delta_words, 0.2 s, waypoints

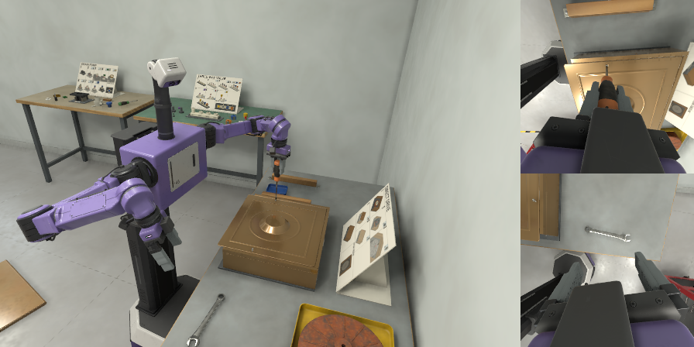R -233 666 740, 38 93 1, 1 0 -100, 94. L 101 687 1320, 2 100 1, 86 -1 -51, 30. Base. Camera 941, 2 47 88, 100 -3 0

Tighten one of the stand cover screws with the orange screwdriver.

R left 1 L left 1 up 4 ccw 23 close 30 B500500500
